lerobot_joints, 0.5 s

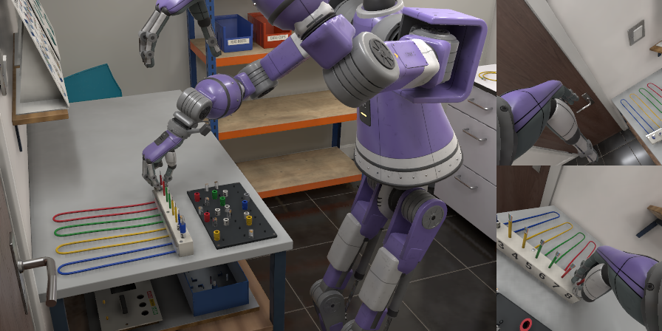R joints 44 39 -44 100 27 -66 39, 515 -184 46, 1 0 -100, 100 7 1, 2, tips 13 38 124, 24 55 125, 6 54 124, -10 43 56. L joints 110 37 -48 85 63 -108 35, 535 209 497, 0 0 -100, -100 0 0, 96, tips 15 12 123, 21 -106 124, 4 -106 125, -13 -107 122. Torso joints 516. Base. Camera 765 1156 773, -31 -84 -45, -94 35 -1
{"right_j1.pos": 44.4, "right_j2.pos": 39.3, "right_j3.pos": -44.0, "right_j4.pos": 99.6, "right_j5.pos": 26.6, "right_j6.pos": -66.2, "right_j7.pos": 39.1, "right_grip.pos": 2, "right_thumb_x.pos": 13.5, "right_thumb_y.pos": 37.6, "right_thumb_z.pos": 123.7, "right_index_x.pos": 24.4, "right_index_y.pos": 54.9, "right_index_z.pos": 125.5, "right_middle_x.pos": 6.0, "right_middle_y.pos": 53.8, "right_middle_z.pos": 124.1, "right_ring_x.pos": -10.1, "right_ring_y.pos": 43.2, "right_ring_z.pos": 56.2, "left_j1.pos": 109.7, "left_j2.pos": 36.7, "left_j3.pos": -48.3, "left_j4.pos": 84.7, "left_j5.pos": 62.9, "left_j6.pos": -108.0, "left_j7.pos": 34.8, "left_grip.pos": 100, "left_thumb_x.pos": 15.1, "left_thumb_y.pos": 12.0, "left_thumb_z.pos": 123.1, "left_index_x.pos": 21.1, "left_index_y.pos": -105.7, "left_index_z.pos": 124.2, "left_middle_x.pos": 4.0, "left_middle_y.pos": -106.2, "left_middle_z.pos": 125.3, "left_ring_x.pos": -12.5, "left_ring_y.pos": -106.9, "left_ring_z.pos": 121.5, "t1.pos": 516.3, "forward.pos": 0.0, "left.pos": 0.0, "turn_left.pos": 0.0}

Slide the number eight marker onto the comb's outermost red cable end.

{"right_j1.pos": 44.5, "right_j2.pos": 39.3, "right_j3.pos": -44.0, "right_j4.pos": 99.8, "right_j5.pos": 26.6, "right_j6.pos": -66.5, "right_j7.pos": 39.1, "right_grip.pos": 4, "right_thumb_x.pos": 13.5, "right_thumb_y.pos": 36.5, "right_thumb_z.pos": 123.7, "right_index_x.pos": 24.2, "right_index_y.pos": 55.9, "right_index_z.pos": 125.5, "right_middle_x.pos": 6.0, "right_middle_y.pos": 54.9, "right_middle_z.pos": 124.1, "right_ring_x.pos": -10.0, "right_ring_y.pos": 43.0, "right_ring_z.pos": 56.7, "left_j1.pos": 109.8, "left_j2.pos": 36.7, "left_j3.pos": -48.3, "left_j4.pos": 84.7, "left_j5.pos": 62.9, "left_j6.pos": -108.0, "left_j7.pos": 34.8, "left_grip.pos": 100, "left_thumb_x.pos": 15.1, "left_thumb_y.pos": 12.0, "left_thumb_z.pos": 123.1, "left_index_x.pos": 21.1, "left_index_y.pos": -105.7, "left_index_z.pos": 124.2, "left_middle_x.pos": 4.0, "left_middle_y.pos": -106.2, "left_middle_z.pos": 125.3, "left_ring_x.pos": -12.5, "left_ring_y.pos": -106.9, "left_ring_z.pos": 121.5, "t1.pos": 516.0, "forward.pos": -0.1, "left.pos": -0.1, "turn_left.pos": 0.0}
